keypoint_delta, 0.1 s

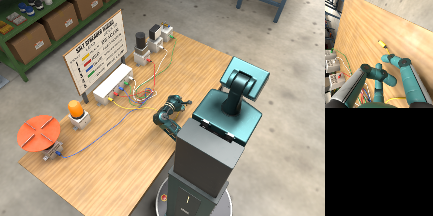R 105 1253 899, 37 71 60, -37 71 -60, 24, tips 0 29 107, 14 8 152, -13 8 152. Base. Camera 1320, 0 83 56, 100 0 0

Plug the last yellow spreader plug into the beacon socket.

R511508506504497501500503497t500500499i500500500m500500500
